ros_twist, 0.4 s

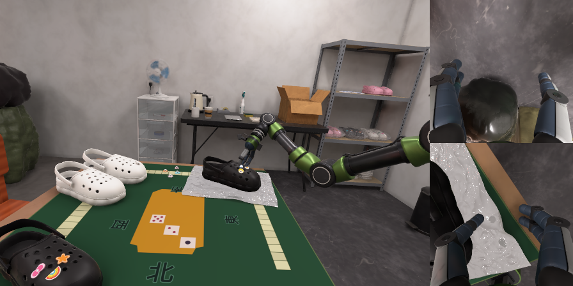R 580 -632 782, 32 1 -95, -51 -84 -18, 60, tips 0 -39 145, 12 38 146, -12 38 146. L 564 221 372, 20 0 -98, -98 0 -20, 126, tips 0 75 145, 12 -74 147, -12 -74 147. Camera 777 384 1192, -6 -95 -29, -100 3 8

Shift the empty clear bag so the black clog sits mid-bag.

right_twist: {linear: {x: -0.013, y: -0.017, z: 0.044}, angular: {x: 0.00, y: 0.00, z: 0.00}}
right_gripper: {position: 0.061}
right_thumb: {thumb_x: 0.000, thumb_y: 0.000, thumb_z: 0.000}
right_index: {index_x: 0.000, index_y: 0.000, index_z: 0.000}
right_middle: {middle_x: 0.000, middle_y: 0.000, middle_z: 0.000}
left_twist: {linear: {x: 0.000, y: 0.000, z: 0.000}, angular: {x: 0.00, y: 0.00, z: 0.00}}
left_gripper: {position: 0.126}
left_thumb: {thumb_x: 0.000, thumb_y: 0.000, thumb_z: 0.000}
left_index: {index_x: 0.000, index_y: 0.000, index_z: 0.000}
left_middle: {middle_x: 0.000, middle_y: 0.000, middle_z: 0.000}
